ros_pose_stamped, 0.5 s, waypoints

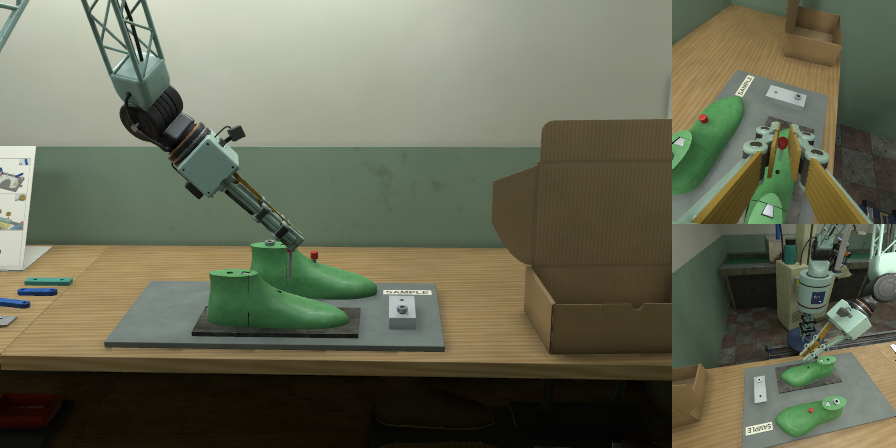R 853 -357 186, 11 -69 -71, -98 -17 2, 14. Base. Camera -767 -541 662, 96 6 -27, 6 -100 -1
pose: {position: {x: 0.8527, y: -0.3568, z: 0.1855}, orientation: {x: 0.711, y: -0.592, z: 0.284, w: 0.252}}
gripper: {position: 0.0140}
base: {forward: 0.0000, left: 0.0000, turn_left: 0.000}

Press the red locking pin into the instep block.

pose: {position: {x: 0.8472, y: -0.3311, z: 0.1755}, orientation: {x: 0.641, y: -0.642, z: 0.300, w: 0.295}}
gripper: {position: 0.0000}
base: {forward: 0.0000, left: -0.0003, turn_left: 0.000}
